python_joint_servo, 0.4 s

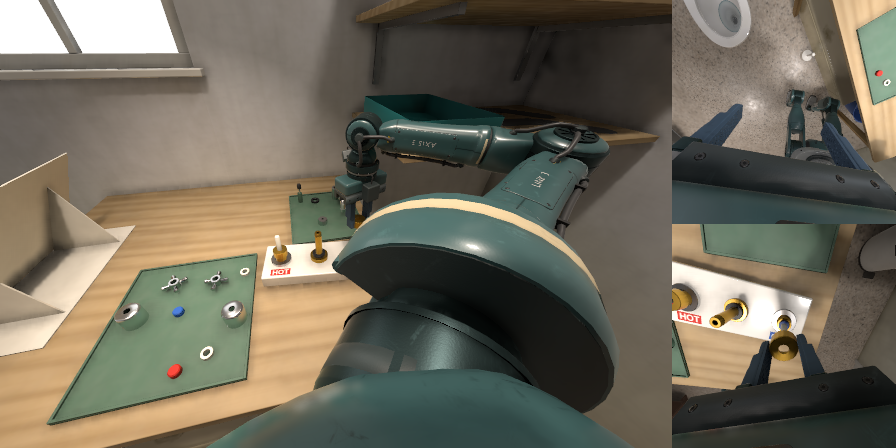R joints 76 114 -72 123 -82 92 37, 243 -489 977, 0 0 -100, -46 -89 0, 35. L joints -6 124 38 118 -46 96 -136, 307 281 1163, 0 0 -100, 0 -100 0, 110. Torso joints 368. Base. Head -61 38. Camera 72 -75 1309, 39 -69 -61, -87 -49 0
right.servo_j([1.333, 1.996, -1.260, 2.147, -1.438, 1.598, 0.651])
right.gripper.move(0.035)
left.servo_j([-0.103, 2.169, 0.659, 2.065, -0.799, 1.677, -2.368])
left.gripper.move(0.110)
torso.move(0.368)
base.move(0.000, 0.000, 0.000)
head.move(-1.056, 0.661)

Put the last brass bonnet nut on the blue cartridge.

right.servo_j([1.321, 2.002, -1.289, 2.153, -1.455, 1.560, 0.648])
right.gripper.move(0.000)
